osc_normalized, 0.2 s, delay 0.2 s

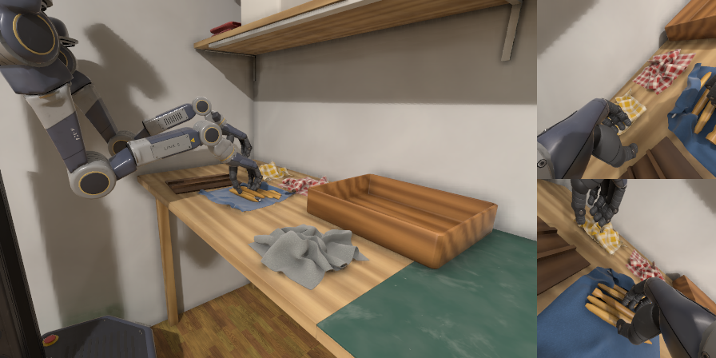R 572 -50 786, 11 3 -99, 97 21 11, 26, tips 15 28 123, 21 69 125, 4 71 125, -13 70 121, -27 70 109. L 627 131 853, 9 -2 -100, -99 9 -9, 32, tips 14 -23 124, 21 -70 125, 4 -70 125, -12 -71 122, -28 -73 109. Base. Camera 226 -893 1070, 44 86 -27, 89 -46 1

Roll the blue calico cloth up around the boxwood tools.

[0.047, 0.011, -0.002, 0.008, -0.053, 0.000, 0.59, -0.004, 0.012, 0.001, 0.000, -0.006, 0.004, 0.000, -0.008, 0.001, 0.000, -0.007, 0.000, 0.000, 0.003, -0.006, 0.000, 0.000, 0.000, 0.000, 0.000, 0.000, 0.34, 0.000, 0.000, 0.000, 0.000, 0.000, 0.000, 0.000, 0.000, 0.000, 0.000, 0.000, 0.000, 0.000, 0.000, 0.000, 0.000, 0.000, 0.000]
